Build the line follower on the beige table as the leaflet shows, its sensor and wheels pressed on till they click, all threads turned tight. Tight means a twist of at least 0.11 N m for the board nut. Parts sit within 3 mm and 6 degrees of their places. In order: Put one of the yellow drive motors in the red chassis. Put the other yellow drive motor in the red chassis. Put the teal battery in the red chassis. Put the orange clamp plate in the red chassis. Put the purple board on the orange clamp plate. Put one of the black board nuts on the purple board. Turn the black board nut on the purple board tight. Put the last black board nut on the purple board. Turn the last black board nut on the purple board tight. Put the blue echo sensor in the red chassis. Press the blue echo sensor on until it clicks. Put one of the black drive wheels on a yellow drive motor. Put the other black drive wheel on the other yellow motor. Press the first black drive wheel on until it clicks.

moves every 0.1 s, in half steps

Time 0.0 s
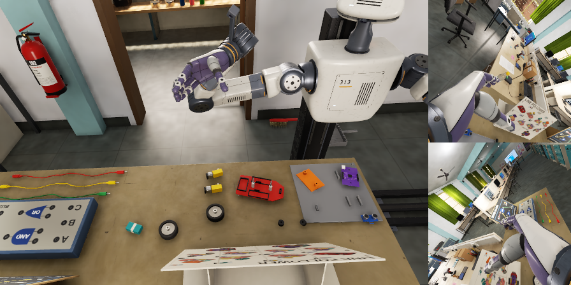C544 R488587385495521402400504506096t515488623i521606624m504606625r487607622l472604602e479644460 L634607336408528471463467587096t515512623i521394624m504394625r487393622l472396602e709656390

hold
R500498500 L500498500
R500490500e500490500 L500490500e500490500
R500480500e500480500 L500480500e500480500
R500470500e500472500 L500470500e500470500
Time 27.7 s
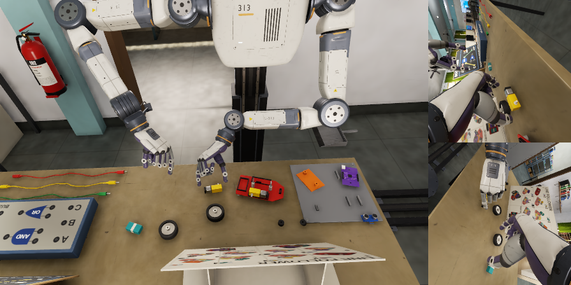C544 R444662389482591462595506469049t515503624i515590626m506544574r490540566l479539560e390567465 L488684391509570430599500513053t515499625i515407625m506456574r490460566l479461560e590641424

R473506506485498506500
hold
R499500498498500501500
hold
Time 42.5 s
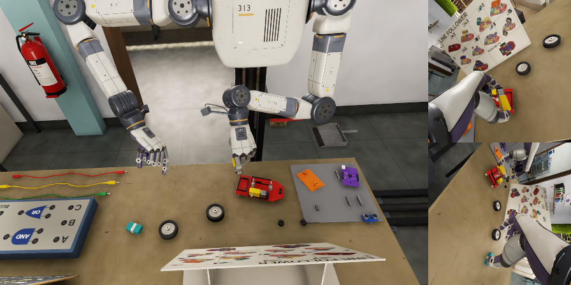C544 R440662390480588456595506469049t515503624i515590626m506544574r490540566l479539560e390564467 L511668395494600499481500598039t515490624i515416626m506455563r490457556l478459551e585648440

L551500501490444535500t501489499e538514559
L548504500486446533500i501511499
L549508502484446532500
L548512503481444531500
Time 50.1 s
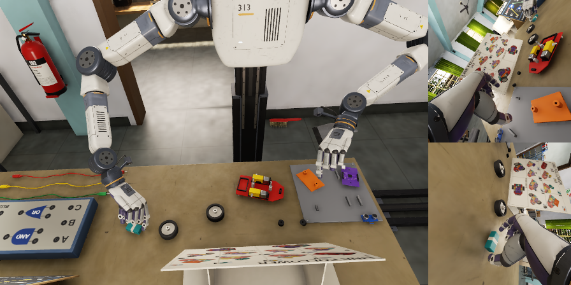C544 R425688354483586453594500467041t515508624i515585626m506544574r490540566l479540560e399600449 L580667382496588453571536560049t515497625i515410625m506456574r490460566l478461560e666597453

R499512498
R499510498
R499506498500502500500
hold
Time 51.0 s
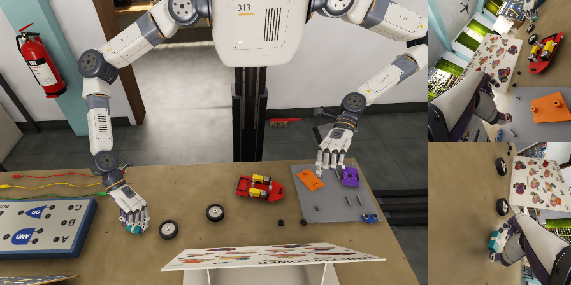C544 R425690354483587453594500466032t515514624i515579626m506544574r490540566l479540560e400602449 L580667382496588453571536560049t515497625i515410625m506456574r490460566l478461560e666597453

Rt500503500i500497500
hold
Ri500496500
Ri500497500
Rt501507499i501492499m500500498r500500498l500501498
Rt501513498i501487497m500500497r500500497l501500497
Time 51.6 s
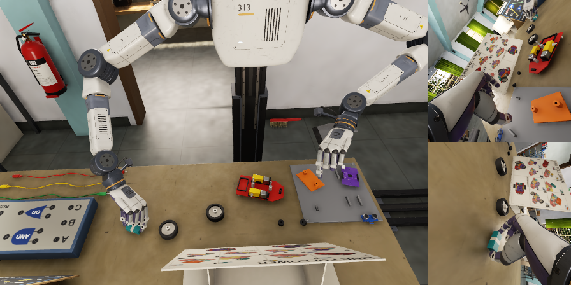C544 R425690354483587453594500466029t515516624i515576626m506544573r490540565l478539559e400602449 L580667382496588453571536560049t515497625i515410625m506456574r490460566l478461560e666597453

Rt501514498i501486497m500500497l501501497
Rt500514498i501486498m500500497r500500497l501501497
Ri501487498m500500497r500500497
Rt500513498m500500497l500500498
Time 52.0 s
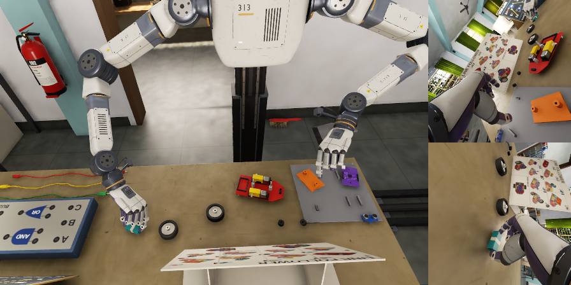C544 R425690354483587453594500466028t515517624i515575625m506544569r490540561l479540555e400602449 L580667382496588453571536560049t515497625i515410625m506456574r490460566l478461560e666597453

Rt501511498i501489498m500500497r500500497l500500498
Rt501509499i501491499m500500497l500500498
Rt500508499i501492499m500500497r500501497l500501498
Rt500507499i501493499m500500497l500501498
Rt500506499i501494499m500501498
R504490503500496500500m500501500r500502500
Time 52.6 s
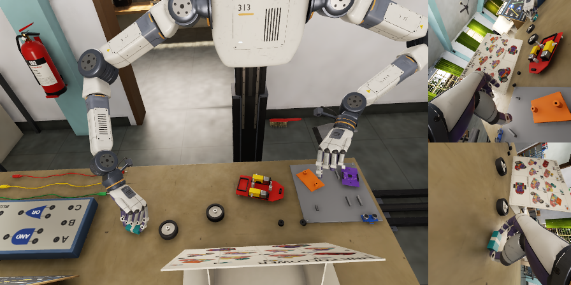C544 R425690354483587453594500466029t515516624i515575625m506544564r490541558l478541552e400602449 L580667382496588453571536560049t515497625i515410625m506456574r490460566l478461560e666597453

R509470504500488500500l501500501
R527454512500476500500t501510499i501491499l501500500
R552450523500458500500t501512499i501489499m500500499r500501499
R578458532500446500500t501513498i501488498
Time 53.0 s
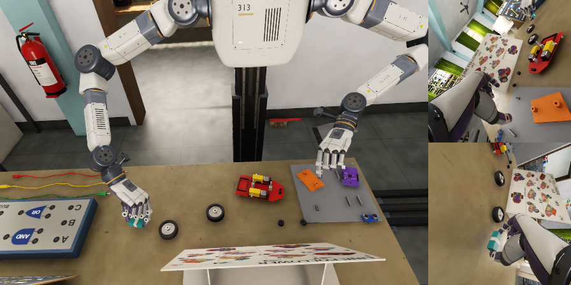C544 R429685355488587451597500477029t515516624i515575625m506545565r490542558l479541552e398598450 L580667382496588453571536560049t515497625i515410625m506456574r490460566l478461560e666597453

R590468537500446500500t500511499m500500498r500501498l500501499e497488490
R598476539500448500500t500509499i501490498
R599482541500452500500t500507499i501493499
R599486541502454499500t500507499i500494499m500500501r500499500l500499500
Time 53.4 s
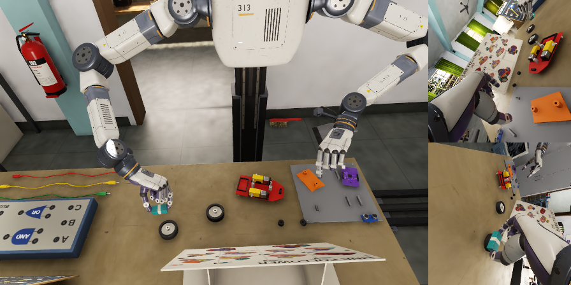C544 R449678364508586450599500516029t515516624i515575625m506545563r490543556l478542551e398597448 L580667382496588453571536560049t515497625i515410625m506456574r490460566l478461560e666597453

R601488540502454499500t500506499i500494499m500500502r500499501l500499501
R601492540500456500500t500508499i500493499
R602494539500456500500t500509499i501492499
R601496540502458499500t500510499i501491499m500500499r499500499e523524464
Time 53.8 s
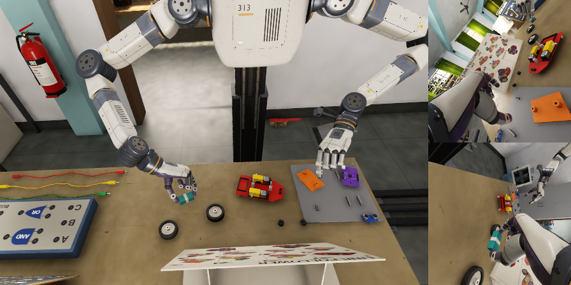C544 R470676372522586455589501545029t515516624i515575625m506545565r490542557l478541552e401601443 L580667382496588453571536560049t515497625i515410625m506456574r490460566l478461560e666597453

R601496540502456499500r499501499l500501499e527526457
R600498538500456500500m500500498e532530455
R600502538500454500500t500509499e540534452
R600504538500452500500t501508499i501492499e548536447
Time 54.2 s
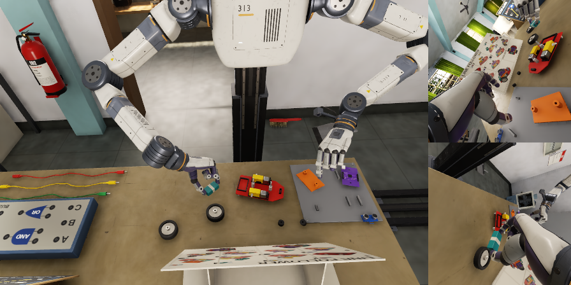C544 R490676380535586464572501570029t515517624i515575625m506545563r489543557l478542551e407606435 L580667382496588452571536560049t515497625i515410625m506456574r490460566l478461560e666597453

R602506539502450499500t501507499m500500501e558538440
R595512534502448499500i501493499l501499501
R587518531502444499500t500507499r500499501
R564526524500452500500m500500501
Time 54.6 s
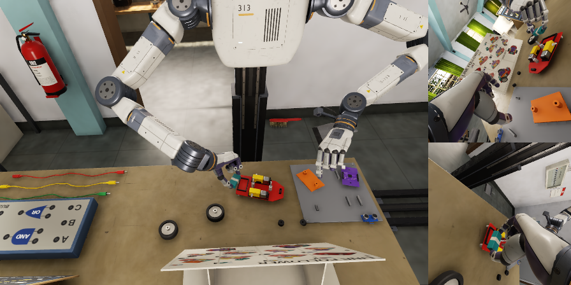C544 R509678388546586479543500591029t515516624i515575625m506545564r490543557l478541552e419614423 L580667382496588453571536560049t515497625i515410625m506456574r490460566l478461560e666597453

R540530514500468500500
R517528506500484500500t500509499i501491499
R505516502500494500500m500500499r500501499l500500499
hold
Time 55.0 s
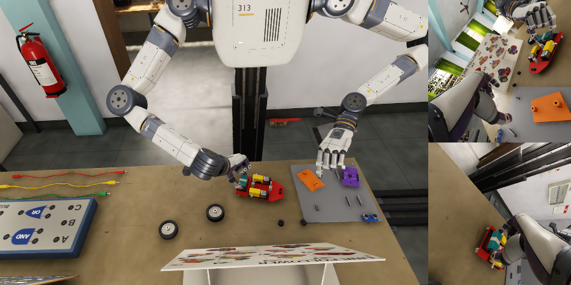C544 R515683390549586486528500596029t515516624i515575626m506545564r490542557l478541552e426618419 L580667382496588453571536560049t515497625i515410625m506456574r490460566l478461560e666597453

R500500500
hold
Rt500508499i500492499
Rt500507499i500493499l501500501
Rm500500501
